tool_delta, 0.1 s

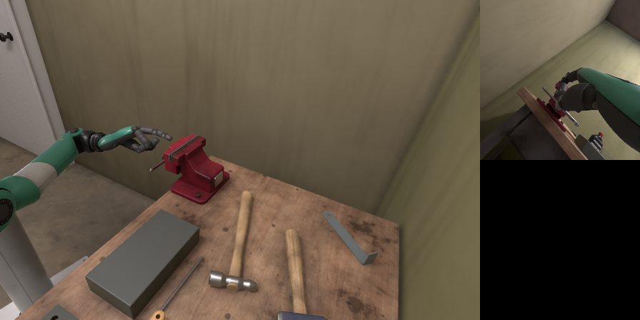R -246 514 757, 82 49 -31, 55 -82 17, 0, tips 45 96 117, 40 136 150, 7 50 80. Camera 1454, 5 55 83, 100 -8 0

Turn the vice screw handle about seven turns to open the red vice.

R501495525500501499500t500500500i500500500
